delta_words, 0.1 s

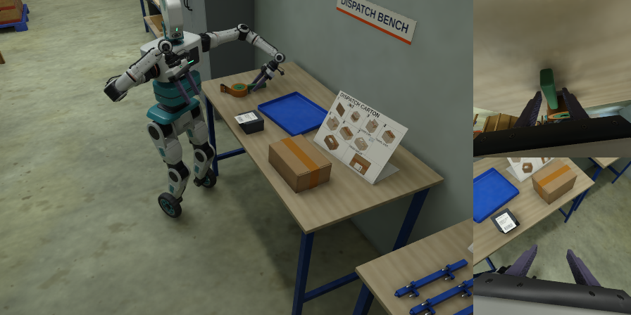R -241 873 1522, 39 91 -16, -39 0 -92, 76. L 70 1191 2174, -68 72 -14, 20 0 -98, 54. Base. Camera 2074, -2 64 77, 100 3 0

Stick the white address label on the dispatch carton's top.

R right 0 L left 1 up 1 away 1 B500500500
